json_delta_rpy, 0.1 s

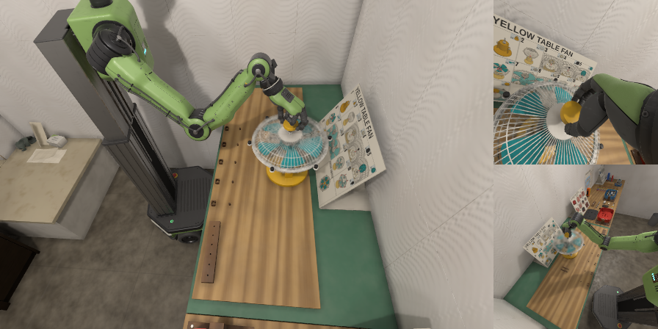R 606 -341 282, 1 1 -100, 80 -61 1, 44, tips 15 17 124, 24 76 125, 6 75 125, -10 43 56. Base. Camera 415 -955 887, 3 61 -79, 99 -13 -7

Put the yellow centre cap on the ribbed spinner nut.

{"arm": {"position": {"x": -0.4, "y": 0.0, "z": -5.9}, "grip": 0.30}}
